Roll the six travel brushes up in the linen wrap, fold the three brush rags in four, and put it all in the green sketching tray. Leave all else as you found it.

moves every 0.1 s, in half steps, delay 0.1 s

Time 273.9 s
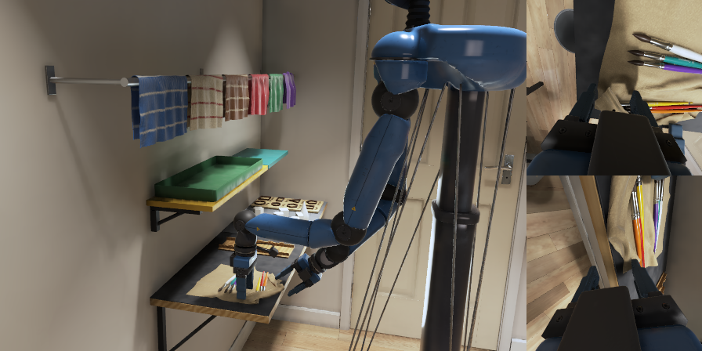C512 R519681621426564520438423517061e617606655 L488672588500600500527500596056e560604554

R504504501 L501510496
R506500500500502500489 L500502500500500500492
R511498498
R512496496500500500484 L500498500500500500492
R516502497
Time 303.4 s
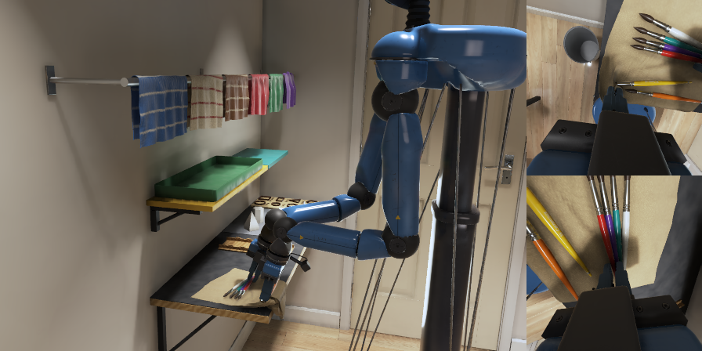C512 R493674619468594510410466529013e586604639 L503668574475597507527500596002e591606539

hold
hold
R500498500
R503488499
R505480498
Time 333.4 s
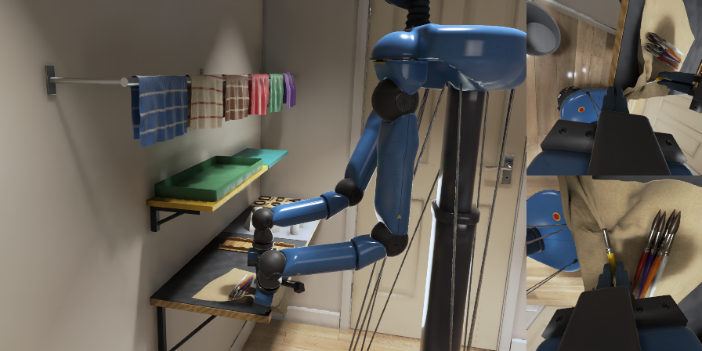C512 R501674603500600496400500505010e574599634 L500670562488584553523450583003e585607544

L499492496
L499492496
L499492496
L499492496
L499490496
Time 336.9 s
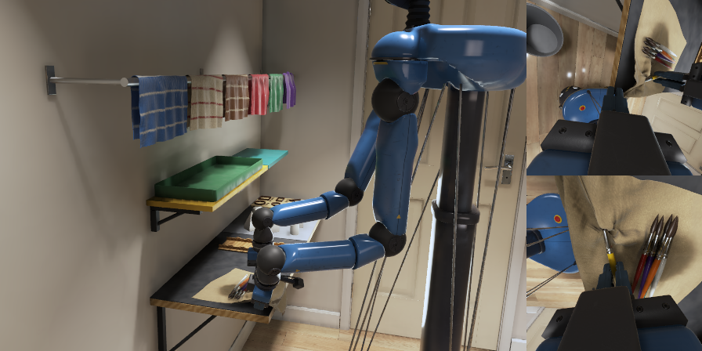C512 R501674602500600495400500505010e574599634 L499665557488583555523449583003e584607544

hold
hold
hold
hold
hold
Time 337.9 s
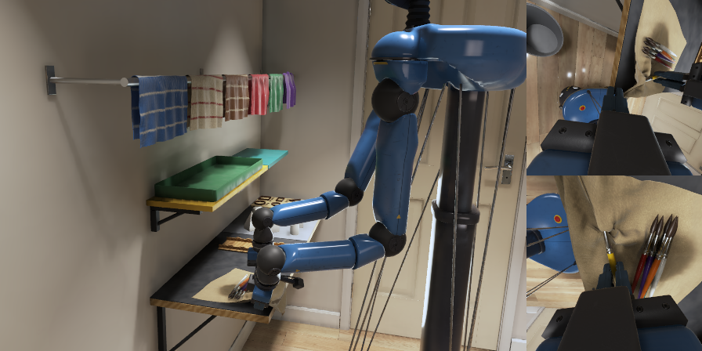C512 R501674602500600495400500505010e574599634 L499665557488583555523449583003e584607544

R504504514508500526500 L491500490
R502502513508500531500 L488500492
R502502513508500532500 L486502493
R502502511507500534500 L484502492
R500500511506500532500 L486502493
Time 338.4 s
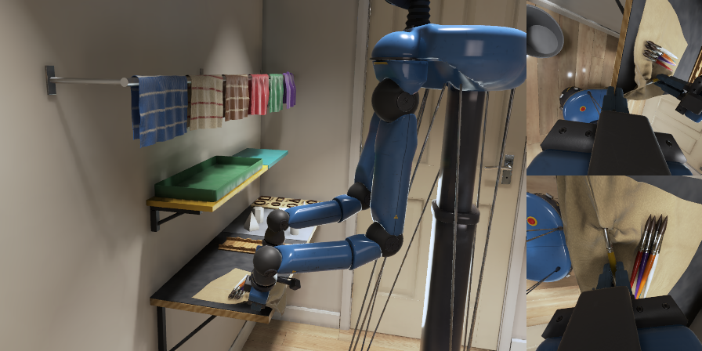C512 R501674602475597497403476504010e587604637 L497666557488583554523449583003e581607543

R500500511505500527500 L488504492
R503500510503500520500 L490504492
R503500510504502512500 L492502493
R503502510503502503500 L494502492
R503504510502500494500 L500504489
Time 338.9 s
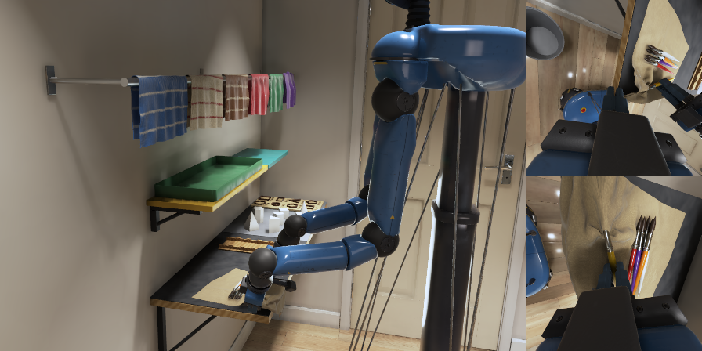C512 R501673602454589498411454504010e597606641 L494667558488583554523449583003e578607542

R503504510503500486500 L504504489
R503504510504502478500 L506504489
R503506510501502473500 L508504490
R503506510501502468500 L510504489
R505504510502502465500 L513504488
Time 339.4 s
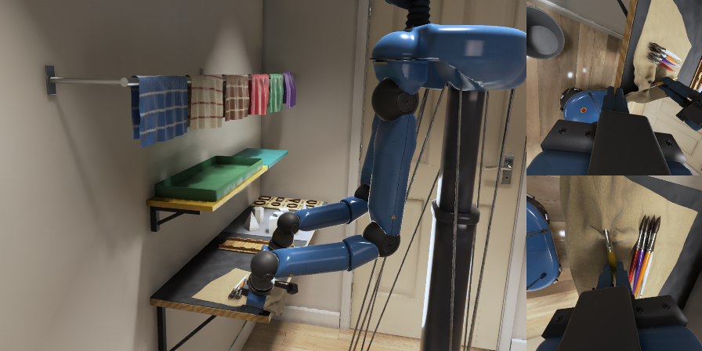C512 R501673602467594497406467504010e591605639 L496669557488583554523449583003e580607543

R505504510503502463500 L513504488
R502502511501502462500 L513504488
R502502511501502462500 L515504486
R502502511502502465500 L514502486
R502500511503502467500 L513502488
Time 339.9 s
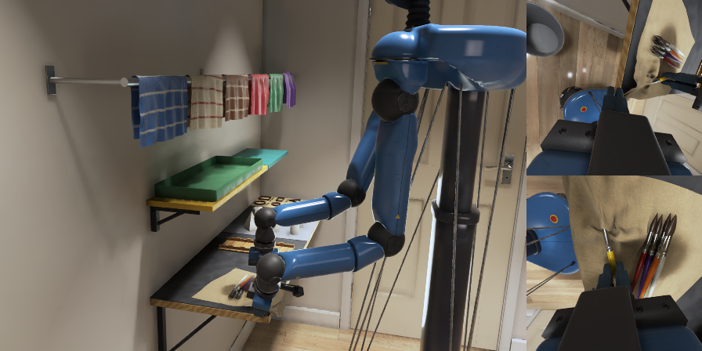C512 R501674602500600495400500504010e574599634 L500670556488583554523449583003e583607543

R502498511504502472500 L513502488
R500496513502502477500 L511502487
R500498513502502484500 L508502488
R500498513503502491500 L506500489
R497500514506502502500 L501498490
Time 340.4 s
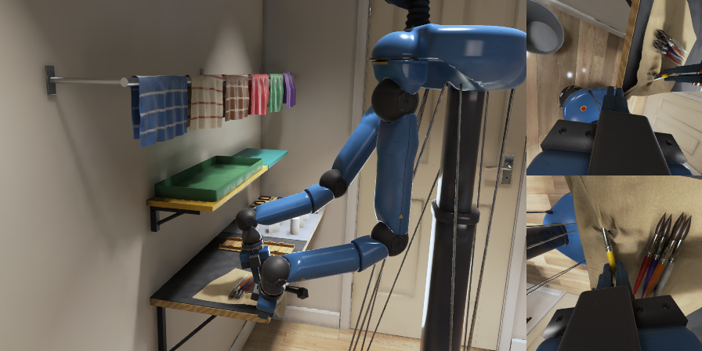C512 R502673602524597493403524504011e560591630 L502671556487583555523449583004e585607544

R497500514506502513500 L495498490
R498500512506502524500 L491496490
R500500513506502530500 L488496492
R500500513505502527500 L488496492
R500502513505502521500 L490496492
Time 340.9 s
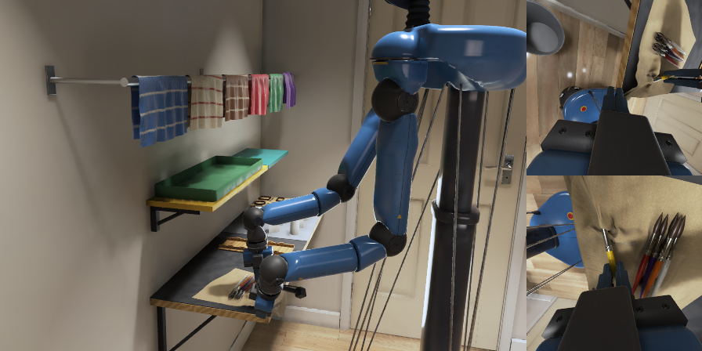C512 R502673602510599495401510505011e569596632 L500671556488583554523449583003e584607544

R498502512504500512500
hold
hold
hold
hold
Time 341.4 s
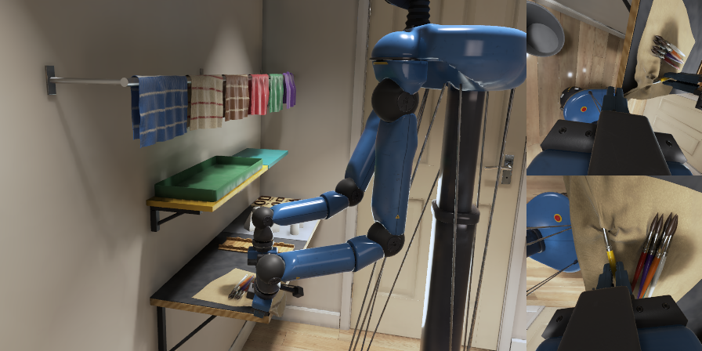C512 R501673602500600495400500504010e574599634 L499671556488583554523449583003e583607543

hold
hold
hold
hold
hold
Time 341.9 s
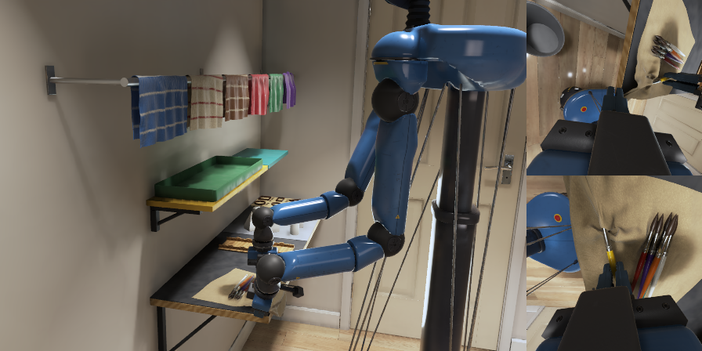C512 R501673602500600495400500504010e574599634 L499670556488583554523449583003e583607543

hold
hold
hold
hold
L500498494
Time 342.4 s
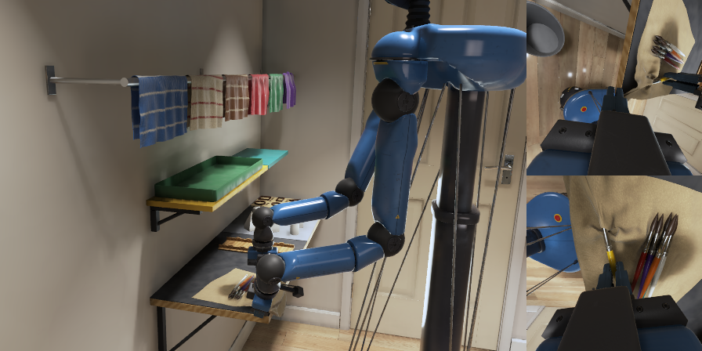C512 R501673602500600495400500504010e574599634 L499670556488583554523449583003e583607543

L503498499
L506498502
L506496506
R502500507 L507496509
L507496511
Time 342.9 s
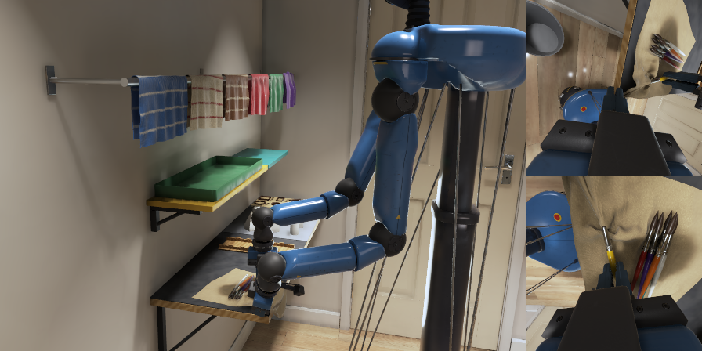C512 R501673603500600496400500505010e575599634 L500670558488584554523450583003e584607544

L508498513
L508498513498502499500
L508498513
L508498513497500501500
L512500513497500501500
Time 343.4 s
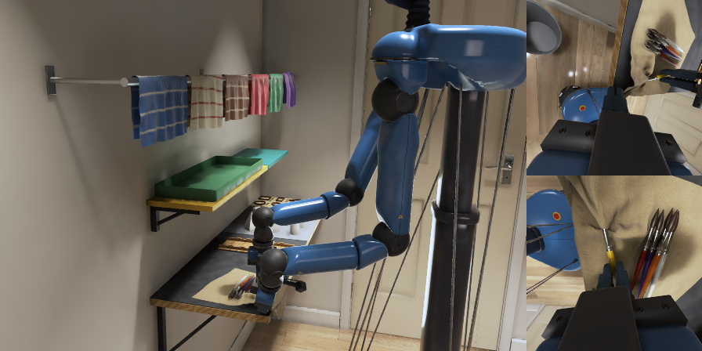C512 R502673603500600497400500505010e575599634 L502670562489584553524451584002e586607544

L517502510496500501500
L521504507495500502500
L524506509493500502500
L527506508493500502500
L526506505493500502500
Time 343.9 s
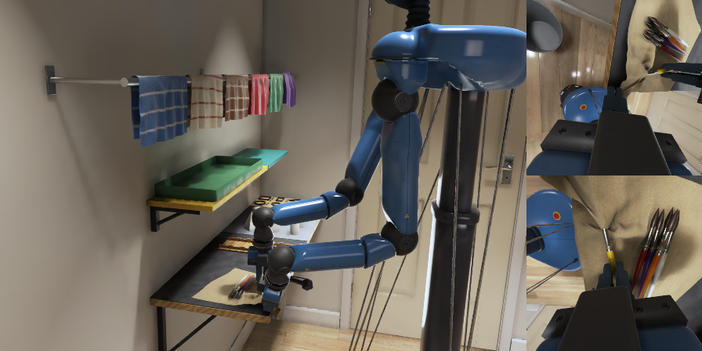C512 R502673604500600497400500505010e575599634 L507671565487586549524455586002e593606544

L522506504
L518504502496502501500
hold
L504500499498500499500
hold
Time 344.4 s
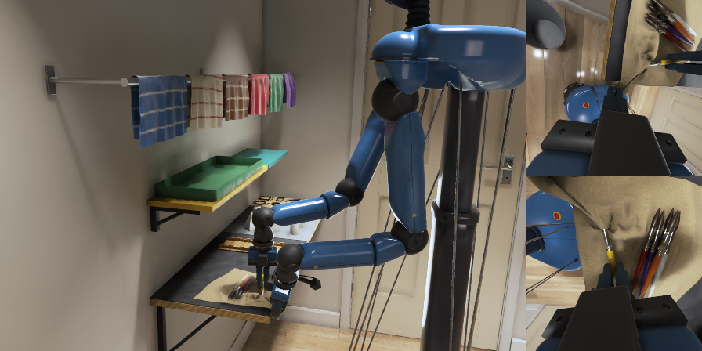C512 R502673603500600497400500505010e575599634 L512672566486588545525459588002e598605544

hold
L501500498500500500520
hold
hold
hold
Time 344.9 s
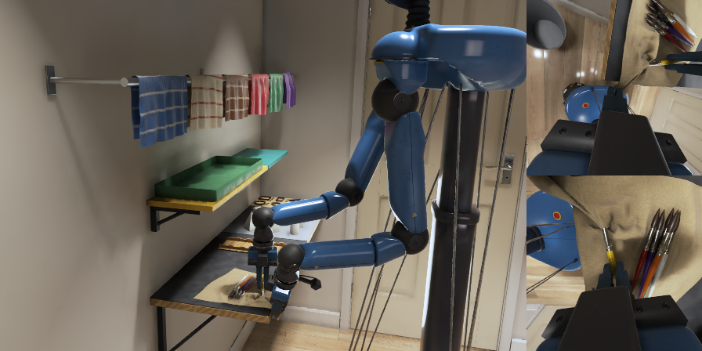C512 R502673603500600497400500504010e575599634 L512672566486588545525459588002e599605544

hold
hold
hold
hold
hold
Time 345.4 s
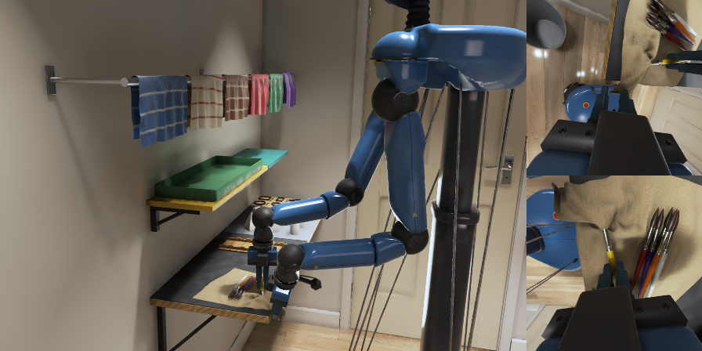C512 R502673604500600497400500505010e575599634 L512672565486588545525459588022e599605544

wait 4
R500500500500502500500 L501498498
R503498499502508501500 L503486491
R508496496502512501500 L504474482
R510496495502516501500 L503470480
R510496495502518501500 L502472484500502500497
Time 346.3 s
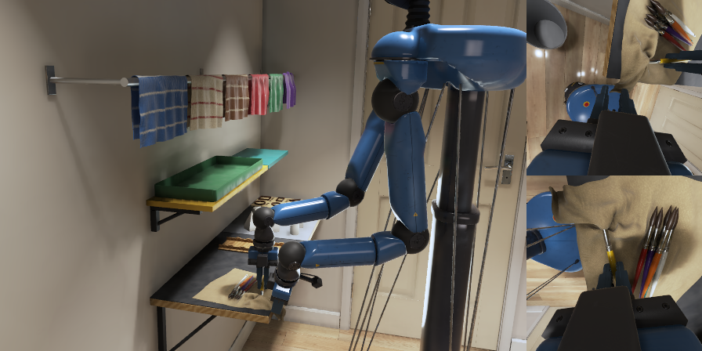C512 R502673603500600498401500510010e575600634 L512669563486588545525459588022e599605545

R510498495501518498500 L501480492498504499500
R510498495501516498500 L496486499497506501500
R510498495500516500500 L492490504497510503500
R510500495500516500500 L492490506497514503500
R510500495500514500500 L489490507496518505494
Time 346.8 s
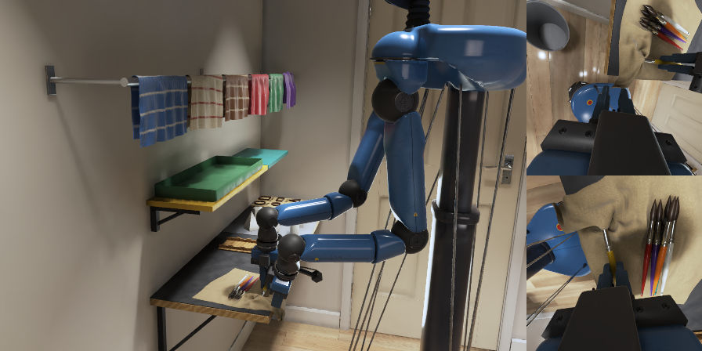C512 R505672602500600499404500527010e578601634 L512664561487589544530461587019e598605545

R510500495500514500500 L489492507496522505492
R510500497500516500500 L487492508496526505500
R508500496500514500500 L484492509495530507500
R510500495500514500500 L483494511493532508500
R510500495500514500500 L481494510493532508496
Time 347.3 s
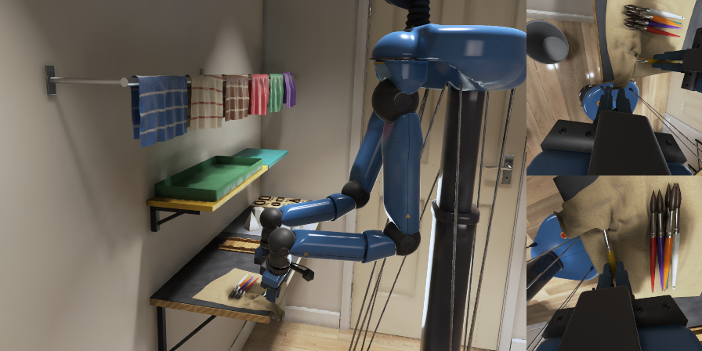C512 R508673601499600499408500540010e580601634 L508661564493590543551466579011e592606544

R510500495500514500500 L481496510493532508500
R510498495500516500500 L481496510493532508500
R510498495500516500500 L481496510493532508500
R508500494500514500500 L483498511495532507495
R508500494500514500500 L483498513495530507500
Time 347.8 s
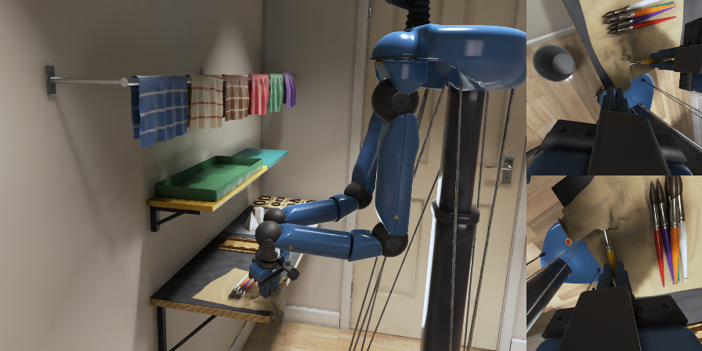C512 R511672599499600499415500553010e582602634 L503660567498593538575476561005e584607543

R510500495498516499500 L485498514495528507500
R511500493498518499500 L485500512495526507500
R511500493500518500500 L486502514495526507500
R512498491500518500500 L485504518495530507500
R510498491500520500500 L484506520497532508500
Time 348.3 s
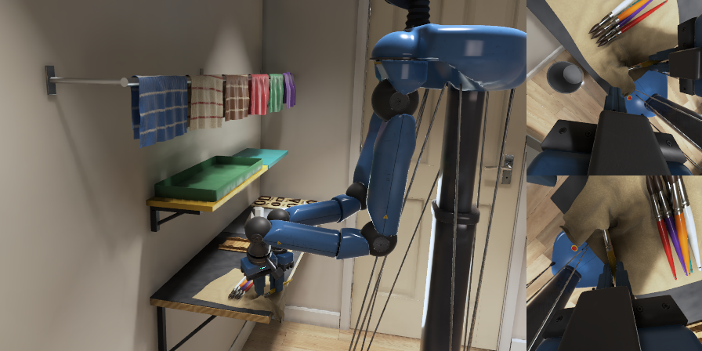C512 R513673597499600499425500566010e584603635 L499660570502594533591484539000e577607543

R508500488500522500500 L484508520497532508500
R510500489500522500500 L486510522497534508500
R510500489500520500500 L485510524497534509500
R510500489500520500500 L487510525497534508500
R510500489500520500500 L487510523497534508500
